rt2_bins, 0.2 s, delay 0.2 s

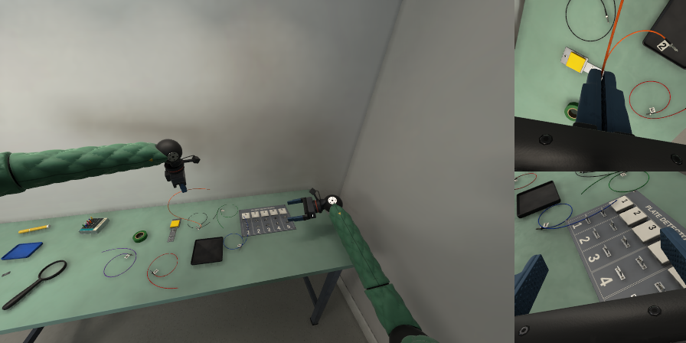R 772 -288 127, 28 90 -34, 96 -29 0, 110. L 814 208 294, 21 0 -98, -95 -22 -20, 2. Base. Camera 154 -16 757, 84 -14 -52, -16 -99 0

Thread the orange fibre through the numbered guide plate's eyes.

0 128 128 128 128 128 128 0 124 113 129 115 95 139 246 128 128 128
